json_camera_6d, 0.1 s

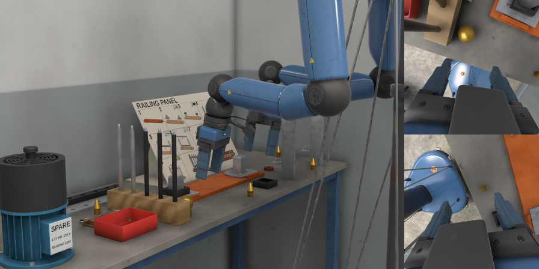R 165 43 1738, -16 99 3, -65 -12 75, 80. L 17 96 1575, -15 96 25, 46 -15 88, 73. Base. Camera 483, -1 -99 -17
{"right": {"position": [0.165, 0.043, 1.738], "rotation": [-0.747, -0.101, -0.658, -0.646, -0.124, 0.753], "gripper": 0.080}, "left": {"position": [0.017, 0.096, 1.575], "rotation": [-0.876, -0.249, 0.413, 0.456, -0.155, 0.876], "gripper": 0.073}, "base": [0.000, 0.000, 0.000]}

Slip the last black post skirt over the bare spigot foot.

{"right": {"position": [0.172, 0.054, 1.769], "rotation": [-0.907, -0.091, -0.411, -0.395, -0.151, 0.906], "gripper": 0.080}, "left": {"position": [0.018, 0.096, 1.574], "rotation": [-0.876, -0.249, 0.412, 0.456, -0.155, 0.876], "gripper": 0.073}, "base": [0.000, 0.000, 0.000]}
